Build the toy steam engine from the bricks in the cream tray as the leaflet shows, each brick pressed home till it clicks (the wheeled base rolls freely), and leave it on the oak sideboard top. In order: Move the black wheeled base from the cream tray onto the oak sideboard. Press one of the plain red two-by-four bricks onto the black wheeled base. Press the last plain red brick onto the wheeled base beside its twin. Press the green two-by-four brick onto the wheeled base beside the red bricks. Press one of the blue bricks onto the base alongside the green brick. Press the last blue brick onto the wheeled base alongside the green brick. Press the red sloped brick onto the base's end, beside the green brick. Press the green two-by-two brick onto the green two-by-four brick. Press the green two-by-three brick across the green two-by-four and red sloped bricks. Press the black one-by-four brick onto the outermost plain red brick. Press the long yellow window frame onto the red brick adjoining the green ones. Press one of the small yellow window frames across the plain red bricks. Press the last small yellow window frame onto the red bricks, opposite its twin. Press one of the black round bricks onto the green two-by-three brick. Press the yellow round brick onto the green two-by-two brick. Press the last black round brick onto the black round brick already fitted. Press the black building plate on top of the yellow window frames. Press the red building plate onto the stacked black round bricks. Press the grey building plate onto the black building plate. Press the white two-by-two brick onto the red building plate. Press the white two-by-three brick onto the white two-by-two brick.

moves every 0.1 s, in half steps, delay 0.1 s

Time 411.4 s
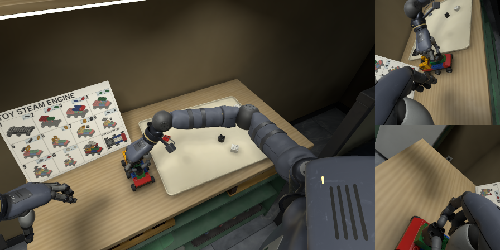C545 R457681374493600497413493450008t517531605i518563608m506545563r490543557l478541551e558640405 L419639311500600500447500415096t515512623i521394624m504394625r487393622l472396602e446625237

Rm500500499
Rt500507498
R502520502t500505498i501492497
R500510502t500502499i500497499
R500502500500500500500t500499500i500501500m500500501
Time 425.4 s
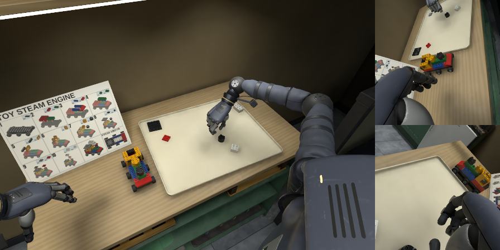C545 R540685429494600495434492425013t518528607i518567608m506543574r490541566l479540559e614625402 L419639311500600500447500415096t515512623i521394624m504394625r487393622l472396602e446625237

R524520513500482496500
R511510505
hold
hold
hold
R498520500500498500500
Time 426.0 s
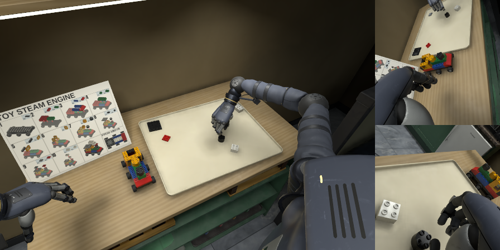C545 R543687431496600494440493420013t518528607i518567608m506543574r490541566l479540559e612626403 L419639311500600500447500415096t515512623i521394624m504394625r487393622l472396602e446625237

R498540500
R498542500
R500532500
R500522500
R500514500
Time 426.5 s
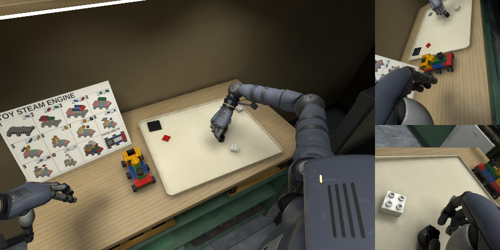C545 R543696431496600494441493420013t518528607i518567608m506543574r490541566l479540559e609627404 L419639311500600500447500415096t515512623i521394624m504394625r487393622l472396602e446625237

R500508500
hold
hold
Rt500504500i500496500
Rt500505500i500495500
Ri500495500
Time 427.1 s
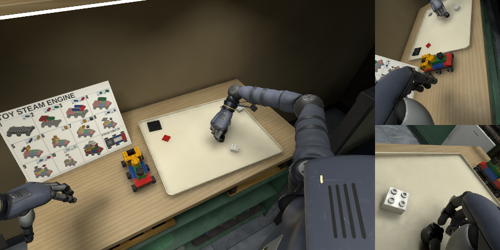C545 R543698431496600494441493420010t518530606i518565608m506543574r490541566l479540559e609628404 L419639311500600500447500415096t515512623i521394624m504394625r487393622l472396602e446625237

Ri500501500
R500500500t500500499i501497499
Rt500502498i501494497m500500497r500500497l500500498
Rt500503498i501493497
R498496498t500502499i500497498m500500497r500500497l501500497
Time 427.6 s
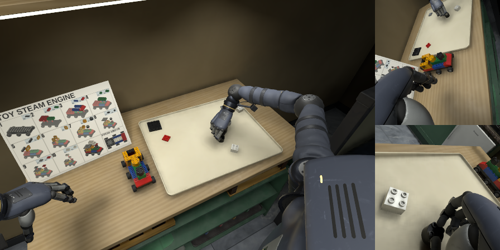C545 R543697431496600494441493420008t518531606i518563608m506543572r490541564l479540558e609628404 L419639311500600500447500415096t515512623i521394624m504394625r487393622l472396602e446625237

R482474488502502500500t500501499i500498499m500500497r500500497
R462452472502506500500m500500497l500500498
R436446454500510500500t500503499i501496499m500500497r500500497l500500498
R414448440500512502500m500500497l500500498
R401454432500514502500
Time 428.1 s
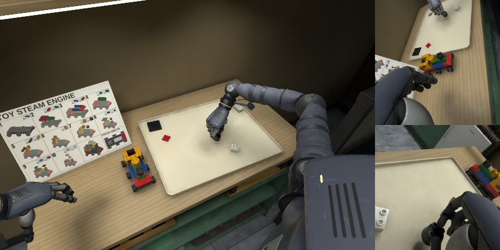C545 R532688424496600495437494423007t518531606i518563608m506543568r490540560l479540554e609626404 L419639311500600500447500415096t515512623i521394624m504394625r487393622l472396602e446625237

R399460430498514500500m500501498r499501499l500501499
R399466430498514500500
R398470428500516500500r500501499l500501499
R398472428500516502500t500504498i500495498r500501499e443502513
R396474428500516502500t501505498i501494498m500500499r500501498l500501499e431496513
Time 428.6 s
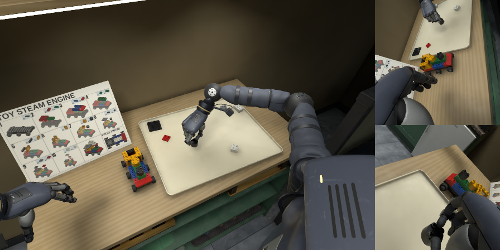C545 R504678405495600496427494432008t518531607i518562608m506544565r490541558l478541553e596628408 L419639311500600500447500415096t515512623i521394624m504394625r487393622l472396602e446625237

R396476428500516500500t501506497i501493497m500500498l500501499
R396480426500516500500t500507497r500501498
R396484428500516502500t500508497i501492496l500500499
R396486428500514502500e407492496
R405492433500514502500t501509496i502491496e412488491
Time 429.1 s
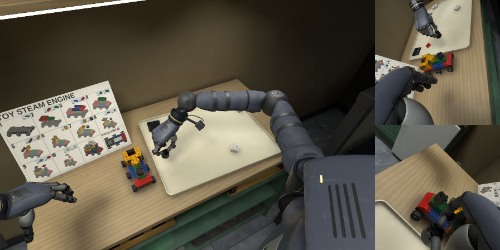C545 R475673385495600496418494443008t518531607i518562608m506544563r490543556l478542551e572627409 L419639311500600500447500415096t515512623i521394624m504394625r487393622l472396602e446625237

R416498442500512502500
R440506459500510500500m500501499
R465510476
R487510492500502502500t500508497i501492496
R498504498t500505498i501494497
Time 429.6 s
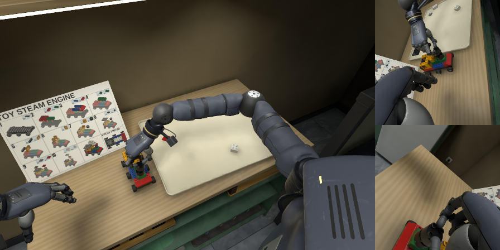C545 R458673373495600497413494450008t518531607i518562609m506545562r490543556l478542551e558626406 L419639311500600500447500415096t515512623i521394624m504394625r487393622l472396602e446625237

Rt500504498i501495498m500499501
Rm500499502r500500501l501500501
R500502502
R499506504500496496500r500500501l501499501
R499508504499492494500
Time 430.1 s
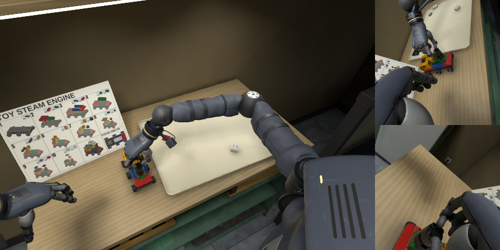C545 R458674373494600497414493450008t518531607i518562609m506544564r490543557l478542552e557627406 L419639311500600500447500415096t515512623i521394624m504394625r487393622l472396602e446625237

R500508502500494496500
R500508502
R500504500
R500504498t500505498i500495497m500500501r500500501
R500506498
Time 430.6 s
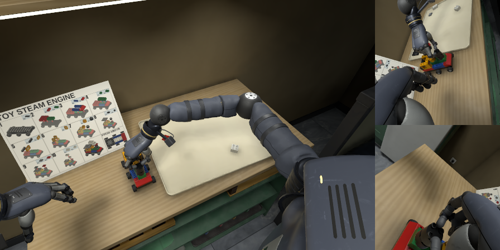C545 R458675374497600496415495447008t518531607i518562609m506544564r490543557l479541552e556627406 L419639311500600500447500415096t515512623i521394624m504394625r487393622l472396602e446625237

R500508500i501495497
R500508500i501494497m500500499r499500499
R500508500t500506498i501493497l500501499
Rt501507497m500500498r500501498
Rt501508497i502492496
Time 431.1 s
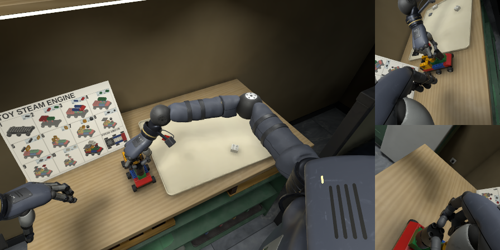C545 R458675374496600496415495447008t518531606i518562608m506544564r490543557l478542552e556628406 L419639311500600500447500415096t515512623i521394624m504394625r487393622l472396602e446625237

Ri502491496
R500512500
R500516500m500501500
R500522502
R500524502
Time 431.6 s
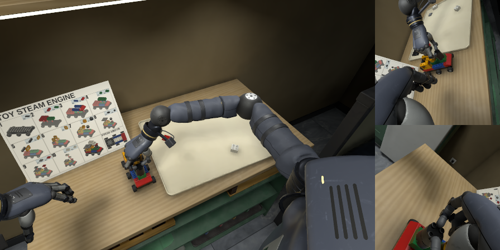C545 R458676374496600496415495447008t518531606i518562608m506545563r490543556l478542551e556628406 L419639311500600500447500415096t515512623i521394624m504394625r487393622l472396602e446625237

hold
hold
hold
R500510500t500504499i500495498
R500502500500500498500t500500501i500499500
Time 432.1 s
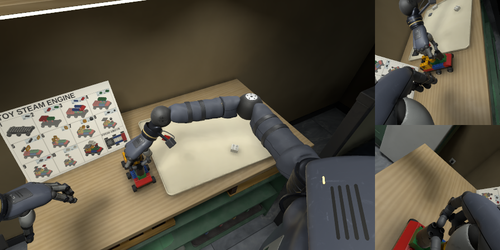C545 R458676374496600496415495447008t518531606i518562608m506545563r490543556l478542551e556628406 L419639311500600500447500415096t515512623i521394624m504394625r487393622l472396602e446625237

R500500500t500498500i500501500
R500500500t500496501i500503500
R500498500t500495500i500505500
R498496502t499495500i499506500m500499503r500499502l500499501
R500484516500510500500t499496500m500499506r500498505l500500503
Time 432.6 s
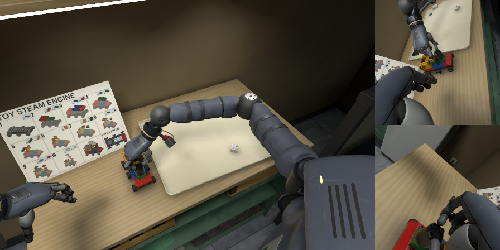C545 R458676374497600496415495447016t518526606i518567608m506545564r490543557l478541551e556628406 L419639311500600500447500415096t515512623i521394624m504394625r487393622l472396602e446625237

R500474534500524502500t499499500m500500506r500499504l500499503e521476507
R503482560498544502500m500500506r500497504l501497504
R506498580498558502500m500499505r500498504l501498504
R505510590500564504500m500499504l501499503
R503514590501564506500r500500502
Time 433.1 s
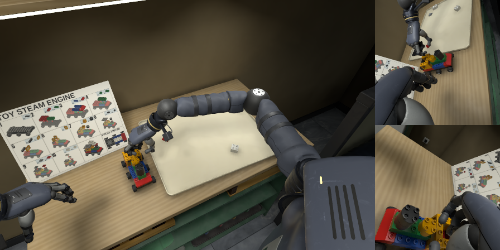C545 R459674391493600497401493487017t517525606i517569608m506544573r490540564l479539557e564624408 L419639311500600500447500415096t515512623i521394624m504394625r487393622l472396602e446625237

R503516586502564504500r500500502l500500502
R503518586502566504500
R503520588502566504500r500501501
R505522590502564504500
R503524588504564503500e481504496
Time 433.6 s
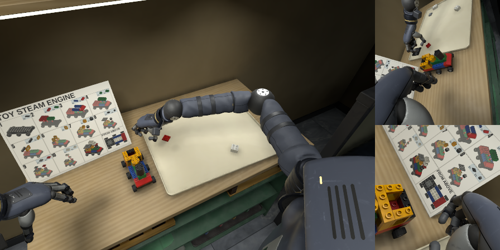C545 R460679416490599504412489546017t517525606i517569608m506544574r490540566l479539559e567626408 L419639311500600500447500415096t515512623i521394624m504394625r487393622l472396602e446625237

R503526586504564501500
R501528587504564501500
R500532585504564501500
R502532578506558501500
R502534568506550499500
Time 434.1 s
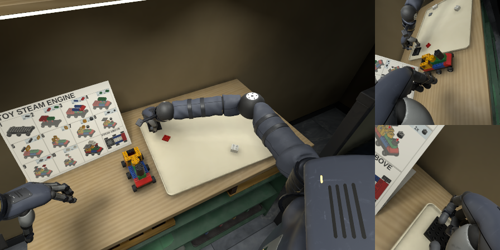C545 R460686439492599512452486586017t517525606i517569608m506544574r490540566l479539559e556629406 L419639311500600500447500415096t515512623i521394624m504394625r487393622l472396602e446625237

R502530546504536500500
R501526526502522500500e466508488
R500514512
R500504502
hold
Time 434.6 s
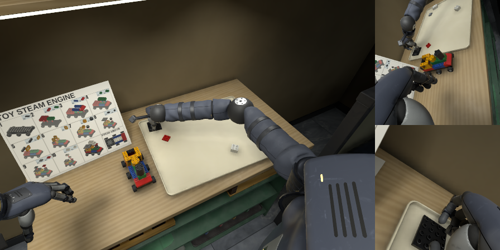C545 R461691447495599515469484594017t517525606i517569608m506544574r490540566l479539559e550631403 L419639311500600500447500415096t515512623i521394624m504394625r487393622l472396602e446624237

R500500498500502500500
R500500500
R500504500
R500520498
R497536494
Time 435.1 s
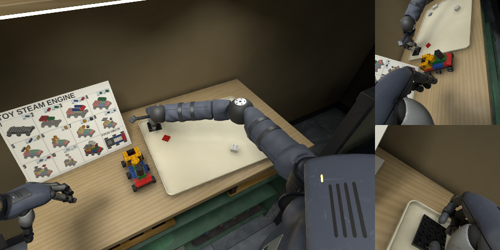C545 R461693447495599515469484594017t517525606i517569608m506544574r490540566l479539559e549632403 L419639311500600500447500415096t515512623i521394624m504394625r487393622l472396602e446624237

R498540496
R498532500
R500522500
R500514500500500500500
R500508500
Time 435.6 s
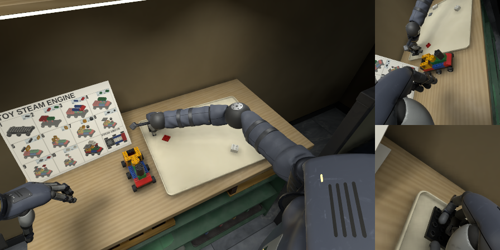C545 R460701446495599515469484594017t517525606i517569608m506544574r490540566l479539559e548636402 L419639311500600500447500415096t515512623i521394624m504394625r487393622l472396602e446624237

hold
hold
Rt500504500i500496500
Rt501505500i501495500
hold
Ri500495500
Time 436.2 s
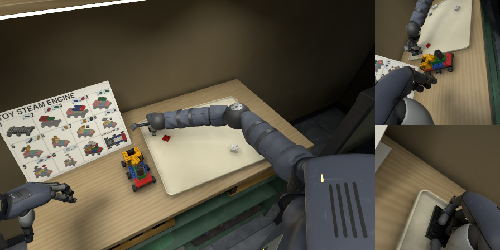C545 R460701446495599515469484594012t517528607i518566608m506544574r490540566l479539559e548636402 L419639311500600500447500415096t515512623i521394624m504394625r487393622l472396602e446624237

R500502498t500499499i500499499
Rt500502498i501496498m500500498r500500498l500500498
Rt500506497i501494497m500500497r500500497l501500497
R500500500m500500497
R500492500t500507498i501492498m500500497r500500497l501501497
R500480500500498498500t501506498i501493498m500500497r500500497
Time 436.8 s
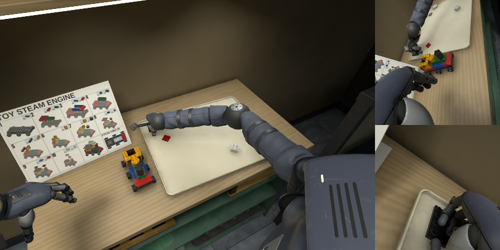C545 R460701446495599515469484594011t517528606i518565607m506544571r491540563l479539557e548636402 L419639311500600500447500415096t515512623i521394624m504394625r487393622l472396602e446624237

R499458492500490500500t501503499i501495499m500500497l500500498
R499440478500480500500i501497499m500500497r500500497l500500498
R497432458500460500500m500500497e543464521
R492438438500440500500r499501498l500501499e553466522
R489450429498432500500i500496498m500501498l500501499e553472518
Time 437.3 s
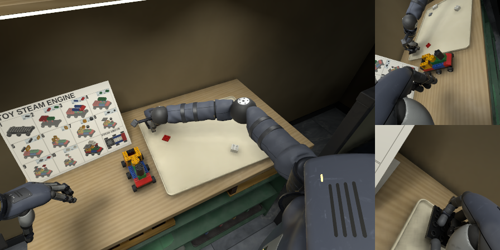C545 R459688439492599514449484584011t517528607i518565608m506544566r491540559l479540553e557629406 L419639311500600500447500415096t515512623i521394624m504394625r487393622l472396602e446624237

R489460427498428500500t501504498i501495498m500501498e548478514
R489468425498426500500t501505497i501494497r500501498l500501499
R489474425498426500500t501506497i501493497l500501499
R489478425498424500500t501507497m500500499r500501499l500501499
R489484425498424500500i501492496r500501499
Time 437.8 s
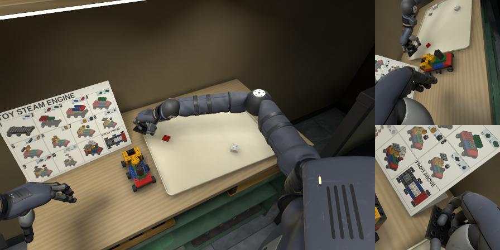C545 R456679419486599505407485533012t517528607i518565608m506545564r490542557l478542552e566625408 L419639311500600500447500415096t515512623i521394624m504394625r487393622l472396602e446625237

R486488423498424500500
R486492423498426500500r500501499
R487496429498432502500
R488502439498440502500
R493508457498456500500e467514490
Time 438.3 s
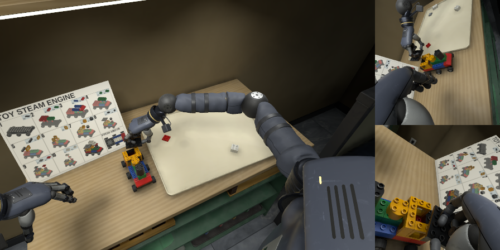C545 R453676399485599496406485468012t517528607i517565608m506545563r490543556l478542551e559630407 L419639311500600500447500415096t515512623i521394624m504394625r487393622l472396602e446625237

R497512472498472500500t501506497i501493497
R498508486500486500500t501505497i501494497
Rt501502498i501496498
Rm500500501r500500501
Rl501499501
